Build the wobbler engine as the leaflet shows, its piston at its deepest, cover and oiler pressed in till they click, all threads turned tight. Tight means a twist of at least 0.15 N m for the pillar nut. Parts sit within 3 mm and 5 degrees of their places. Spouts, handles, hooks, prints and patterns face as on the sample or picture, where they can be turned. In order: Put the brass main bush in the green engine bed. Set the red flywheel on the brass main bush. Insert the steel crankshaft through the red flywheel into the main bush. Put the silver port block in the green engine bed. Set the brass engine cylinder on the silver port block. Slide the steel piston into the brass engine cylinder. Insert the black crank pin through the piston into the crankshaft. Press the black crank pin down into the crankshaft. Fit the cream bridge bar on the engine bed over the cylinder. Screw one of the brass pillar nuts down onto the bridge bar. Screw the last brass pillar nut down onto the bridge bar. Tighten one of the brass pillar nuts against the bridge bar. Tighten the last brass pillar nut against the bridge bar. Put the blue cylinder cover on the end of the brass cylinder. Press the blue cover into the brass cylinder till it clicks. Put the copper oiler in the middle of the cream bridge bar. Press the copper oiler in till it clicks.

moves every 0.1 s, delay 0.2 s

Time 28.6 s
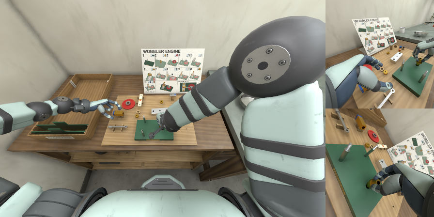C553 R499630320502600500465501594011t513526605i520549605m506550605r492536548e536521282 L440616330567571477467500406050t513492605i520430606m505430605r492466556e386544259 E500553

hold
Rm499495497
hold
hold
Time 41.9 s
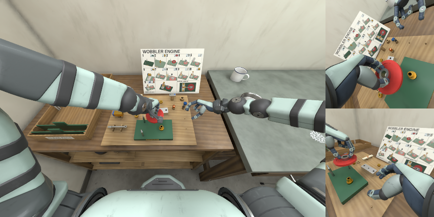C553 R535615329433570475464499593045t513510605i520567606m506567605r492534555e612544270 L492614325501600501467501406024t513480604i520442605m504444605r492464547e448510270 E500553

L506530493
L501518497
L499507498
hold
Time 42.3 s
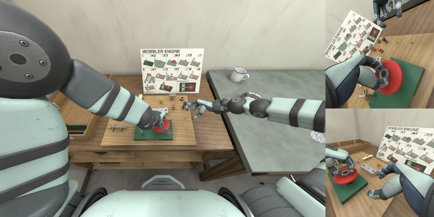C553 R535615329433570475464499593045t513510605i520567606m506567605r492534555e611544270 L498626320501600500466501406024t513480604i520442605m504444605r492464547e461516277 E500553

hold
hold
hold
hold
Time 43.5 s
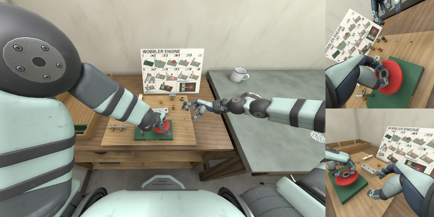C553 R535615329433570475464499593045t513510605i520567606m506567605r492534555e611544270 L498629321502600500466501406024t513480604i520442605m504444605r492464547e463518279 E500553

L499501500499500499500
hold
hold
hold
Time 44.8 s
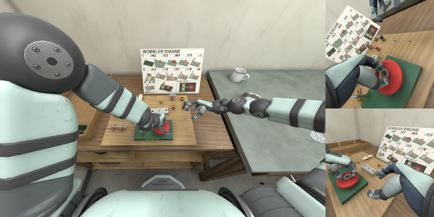C553 R535615329433570475464499593045t513510605i520567606m506567605r492534555e611544270 L499632321505600497466499406024t513480604i520442605m504444605r492464547e461521283 E500553

L500502499
L500506499501500500500
L499507499
L499506499
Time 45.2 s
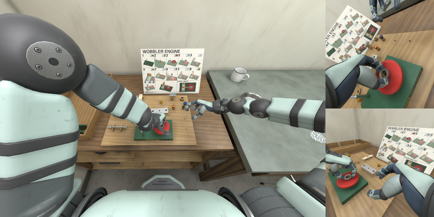C553 R535615329433570475464499593045t513510605i520567606m506567605r492534555e612544270 L499633321505600497466499406024t512480604i520442605m506443606r492464547e461521283 E500553

hold
hold
R498499502t500502500i500499500m500499500 L499501499t502484496i499508498m499506498
R496500507500501499500t500507500i500497500m500498500 Lt501495499i500503499m500502499
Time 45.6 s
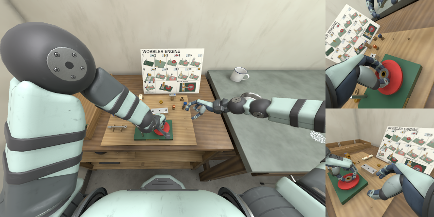C553 R535615329433570475464499593045t513510605i520567606m506567605r492534555e611544270 L499636321505600498466500406024t512480604i520442605m506443606r492464547e463523285 E500553

R493501515501502497500t500502500i500499500m500499500 Lt500501500i500499500m500499500
R491501523501503495500
R486500534501505492500 Li500499500m500499500
R483499541502507490500 L499499498t500501500i500499500m500499500
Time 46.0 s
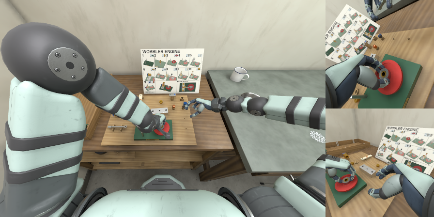C553 R533615333434571476465499594039t513514605i520565606m506566605r492534555e609544274 L499636321505600498466500406026t512481604i520441605m506443606r492464547e463523285 E500553

R481499545503508489500 L499494498t500503500i500497500m500497500
R482499545503508488500 L499488499t500502500i500498500
R482499545503508487500 L497480499500500498500t500504500i500495500m500494500r500501502
R481500545503509486500 L493473499499500496500t500506500i500493500m500492500r500501504
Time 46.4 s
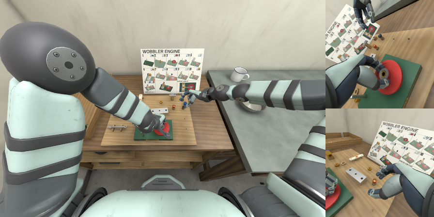C553 R528616350442580484474501597041t513513605i520566606m506566605r492534555e596539285 L499635321505600498466500406030t512483604i520440605m506441606r492464547e463522284 E500553

R481504544503510486500 L482468501497500491500i500495500r500501504
R481507541503510486500 L468466503494500486500t501503500m500497499r500501505
R484514531502509487500 L457473504493500482500r500501504
R488518521502507488500 L451481505494500481500r500501504
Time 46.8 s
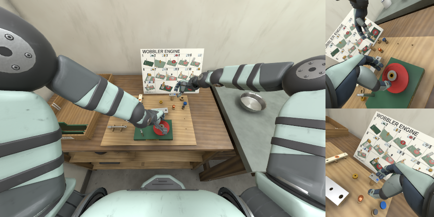C553 R521616368455589492485502599041t513513605i520566606m506566605r492534555e574537296 L497627321509600497466500406041t512487605i520434605m506434606r492465550e450516279 E500553

R496516510502504493500 L448488505494500482500
R501510502 L448492506494501483500
R504505498 L448495505494501483500
L448498506494500484500
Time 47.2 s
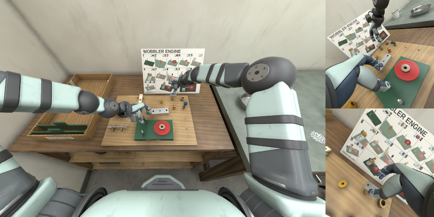C553 R517623380472596499497500600041t513513605i520566606m506566605r492534556e560542301 L480616323534593488467500406044t513489604i520433605m506432605r492466555e414521271 E500553

L447502506494500485500e460537479
L448504506495500486500
L455505505496500489500
L466504503497500492500
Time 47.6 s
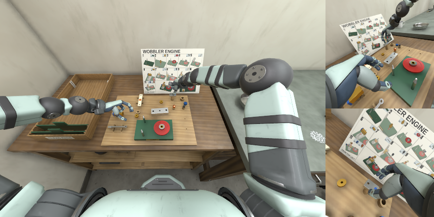C553 R517625381472596500498499600041t513513605i520566606m506566605r492534556e560543302 L457614326555581481467500406044t513489604i520433605m506432605r492467556e391536260 E500553

L480502501498500495500
L491501500
L497500499499500500500
hold
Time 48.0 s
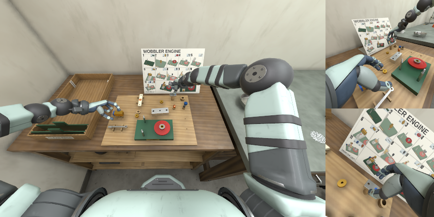C553 R518625381472596500498500600041t513513605i520566606m506566605r492534556e561543302 L439616328567570477467501406044t513489604i520433605m506432605r492467556e384545256 E500553

hold
hold
hold
hold
L503499498
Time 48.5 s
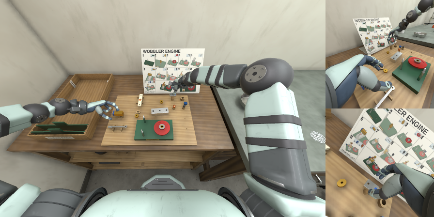C553 R518625381472596500498500600041t513513605i520566606m506566605r492534555e560543302 L437616328567570476467500406044t513489604i520433605m506432605r492467556e384546256 E500553

L504498498
hold
hold
hold
R501505499500500499500
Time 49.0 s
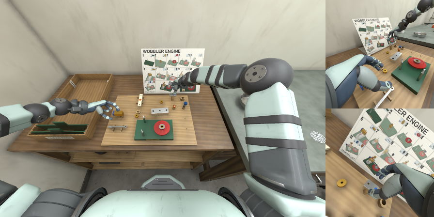C553 R518625381472596500498500600041t513513605i520566606m506566605r492534555e560543302 L438616328567570476467500406044t513489604i520433605m506432605r492467556e384545256 E500553

R502510499t500501500i500498500m500498500
R502514499i500499500m500499500
R502515499t500507499i500496499m500497499r500500499
R501511499t500501500i500498500m500499500r500501500
R501507499t500503500i500498500m500498500r500501500
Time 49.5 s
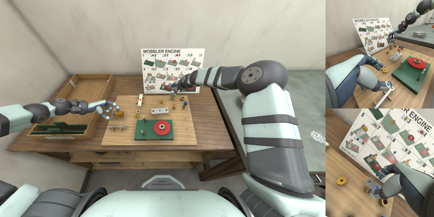C553 R518629381473596500498500600039t513513605i520565606m506565605r492534556e560545303 L438616328567570476467500406044t513489604i520433605m506432605r492467556e384545256 E500553

R501503499t501510498i499494499m500495499r500500499
Rt500501500i500499500m499500500r500499500
Rt500497500i500501500m500500501
Rt500497501i501499501m500499501r500500501
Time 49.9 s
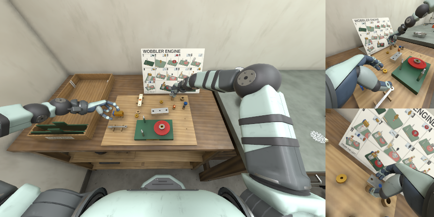C553 R518632381473596500498500600031t513519604i520561605m506562605r492534555e559547304 L438616328567570476467500406044t513489604i520433605m506432605r492467556e384545256 E500553

Ri500496500m500496500
Ri500495500m500495500
Ri500494500m500495500
Ri500495500m500495500
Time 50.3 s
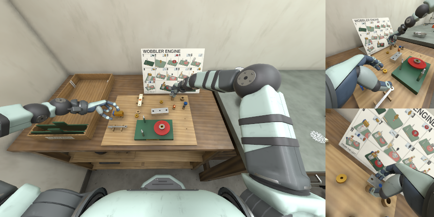C553 R518632381473596500498500600030t513517605i520559605m505561605r492534556e559547304 L438616328567570476467500406044t513489604i520433605m506432605r492467556e384545256 E500553

Ri500500499m500495500
Ri500501500m500495500
Rt500505499i500497499m500499499
Rt501513497i499492499m500496498r500500498
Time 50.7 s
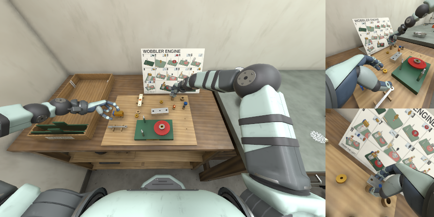C553 R518632381473596500498500600025t513517605i520555605m505555606r492534556e559547304 L438616328567570476467500406044t513489604i520433605m506432605r492467556e384545256 E500553

Rt501520494i499489497m500492496
Rt502521494i498489497m499490496r500500497
Rt502521494i498488497m499489496
Ri498488496r500500498
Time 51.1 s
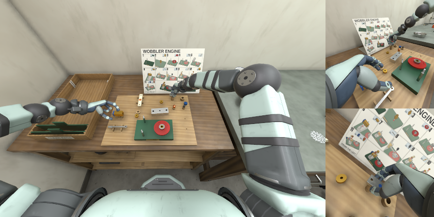C553 R518632381473596500498500600022t513520604i520554605m506555605r492534554e559547304 L438616328567570476467500406044t513489604i520433605m506432605r492467556e384545256 E500553

Rr500500498
Rr500500498
hold
Rr500500498
hold
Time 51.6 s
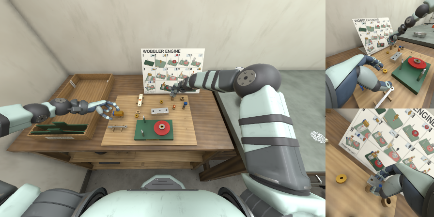C553 R518632381473596500498500600021t512520604i520553605m505554605r492534550e559547304 L438616328567570476467500406044t513489604i520433605m506432605r492467556e384545256 E500553

hold
R501493498r500501498
R501485498
R501474499 L501499498
R500466497e503485493
R497464487t503521493r500501499
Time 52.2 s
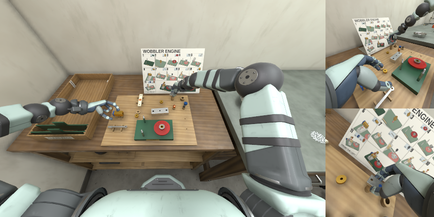C553 R518631381473596500498500600021t512520604i520553605m505554605r492534548e560545303 L438616328567570476467500406044t513489604i520433605m506432605r492467556e384545256 E500553

R494467475
R490475462500501500500
R486482452
R484489448499500499500
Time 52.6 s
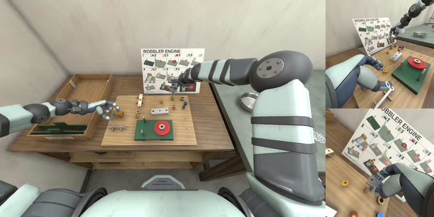C553 R516616376473596500498499600021t512520604i520553605m505554605r492536547e562535298 L438616328567570476467500406044t513489604i520433605m506432605r492467556e384545256 E500553

R485493448
R485496447499500500500
R485499446
R485502446
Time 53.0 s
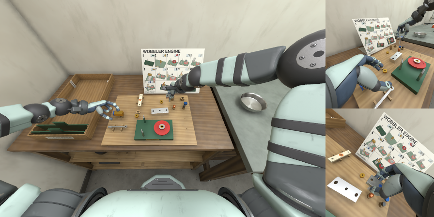C553 R511612357474596500498500600021t513520604i520553605m505554605r492536547e562524289 L438616328567570476467500406044t513489604i520433605m506432605r492467556e384545256 E500553

R485505447
R487511453499501500500
R489516461
R494517476
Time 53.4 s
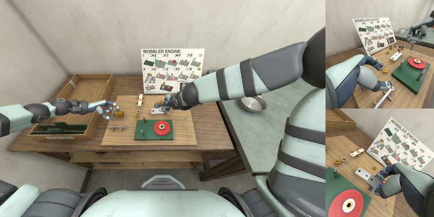C553 R504612335473596499498500600021t513520604i520553605m505554605r492536547e557517281 L438616328567570476467500406044t513489604i520433605m506432605r492467556e384545256 E500553

R498514489
R501508497
hold
hold
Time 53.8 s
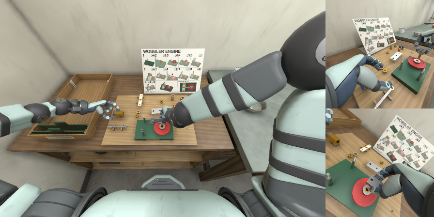C553 R500619321473596499499501600021t513520604i520553605m505554605r492536547e549517281 L438616328567570476467500406044t513489604i520433605m506432605r492467556e384545257 E500553

R501499498
R500500498
R500503499501499500500
R501506500502499500500e499506508
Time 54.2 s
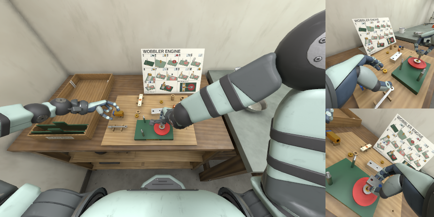C553 R500620321473596498499501600021t513520604i520553605m505553605r492536547e549517282 L438616328567570476467500406044t513489604i520433605m506432605r492467556e384545257 E500553

R502507500
R501505499
R501502499
hold
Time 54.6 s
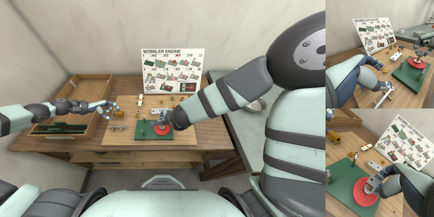C553 R500622321473596500498500600021t513520604i520553605m505553605r492536547e548519284 L438616328567570476467500406044t513489604i520433605m506432605r492467556e384545257 E500553

hold
hold
R501504499
R501509499500499501500
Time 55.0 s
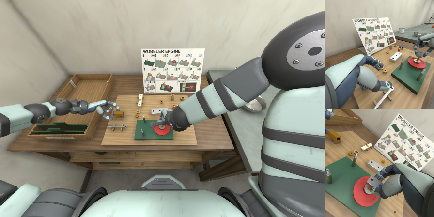C553 R500623321474596500498500600021t513520604i520553605m505554605r492536547e548520284 L438616328567570476467500406044t513489604i520433605m506432605r492467556e384545257 E500553

R501515499
R501519499
R500517498
R500511498
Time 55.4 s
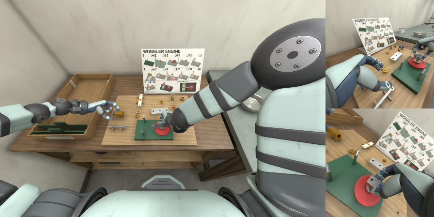C553 R500628321473596499497500600021t513520604i520553605m505554605r492536547e547522287 L438616328567570476467500406044t513489604i520433605m506432605r492467556e384545257 E500553

R501505498
Ri498488496m500492497
hold
hold
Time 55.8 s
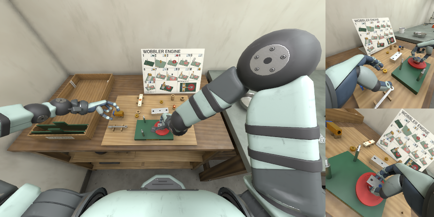C553 R500632322473596500498499600021t513520604i520553605m505553605r492536547e544526290 L438616328567570476467500406044t513489604i520433605m506432605r492467556e384545257 E500553

R501502498498499501500
R501502498497499502500
R501502498498500502500
R501502498499500501500
hold
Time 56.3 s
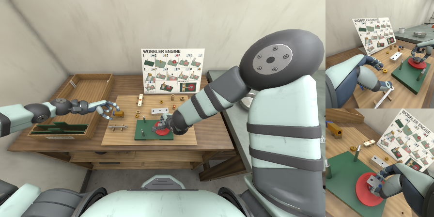C553 R500632322471596499497501600021t513520604i520553605m505553604r492536547e546526291 L438616328567570476467500406044t513489604i520433605m506432605r492467556e384545257 E500553

hold
hold
R501502498498500501500
hold
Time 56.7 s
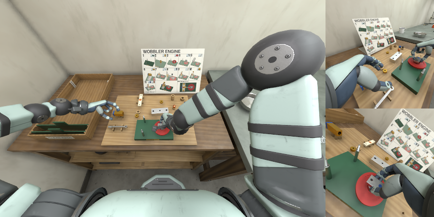C553 R500632322470596498497501600021t513520604i520553605m505553604r492536547e547526291 L438616328567570476467500406044t513489604i520433605m506432605r492467556e384545257 E500553

Rm500493498
hold
hold
R500500498500500500500
Rt501517496i499491497m499495499
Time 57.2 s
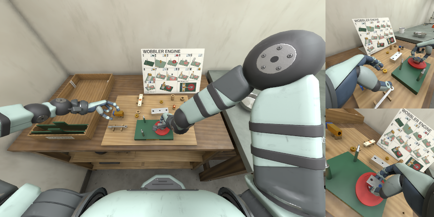C553 R500632322470595498497502600021t513520604i520553605m506553604r492536547e548527291 L438616328567570476467500406044t513489604i520433605m506432605r492467556e384545257 E500553

Rt500506499i500497499m500498499
R501500498500500500500t500499500i500501500m500500499
hold
R501499499t501499500m500500499
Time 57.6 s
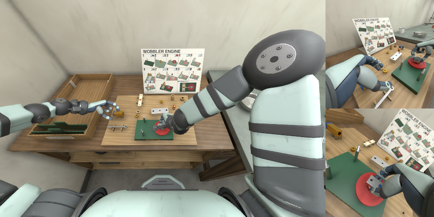C553 R500632321470595498497501600022t512519604i520553605m506554605r492536547e548526291 L438616328567570476467500406044t513489604i520433605m506432605r492467556e384545257 E500553

Ri500501500m500501500
Rt500498500i500503500m500503501
Rt500494500i500508500m500508501r500499502
Ri500509500m500509501r500498505
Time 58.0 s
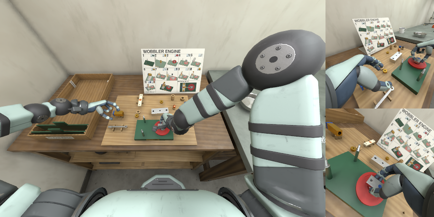C553 R500632321470595498497501600026t513517605i520555605m506555604r492536547e547526291 L438616328567570476467500406044t513489604i520433605m506432605r492467556e384545257 E500553

Rt500498500r500498507
Rr500499505
Rr500500504
Rt500501500
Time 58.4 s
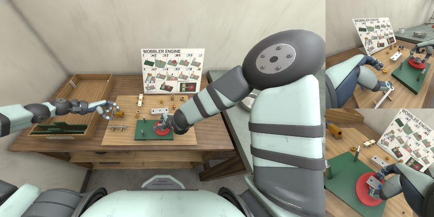C553 R500632321470595498497501600039t513512605i520564605m506564605r492534552e548526291 L438616328567570476467500406044t513489604i520433605m506432605r492467556e384545257 E500553

hold
hold
R502494499
R503488499t500499500i500502500m500502500
R504482503501499498500t500495500i500505500m500505500
